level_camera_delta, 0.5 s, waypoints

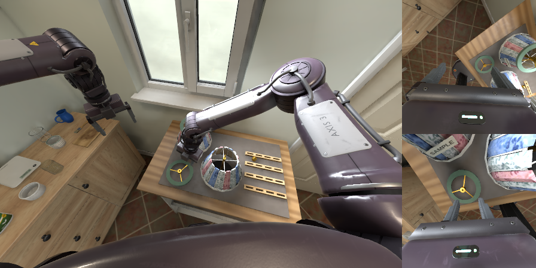R -67 612 319, -17 98 3, 86 17 -48, 45. L -332 404 366, 0 100 0, 81 0 58, 110. Base. Camera 804, 0 78 62, 100 0 0

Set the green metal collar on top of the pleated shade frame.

R470532496522416492500 L500500500 B500500500
